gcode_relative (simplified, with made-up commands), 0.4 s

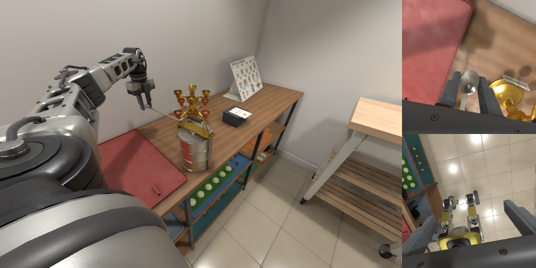R 370 -163 1253, 0 0 -100, 0 -100 0, 110. L 360 687 995, 0 0 -100, 99 16 0, 29. Base. Head 45 38. Camera 101 61 1314, 56 56 -62, 71 -71 0

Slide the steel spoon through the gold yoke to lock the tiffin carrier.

T2 G91 G1 X0.1 Y-7.6 Z-2.1 A0.0 B0.0 C0.6 S20.0
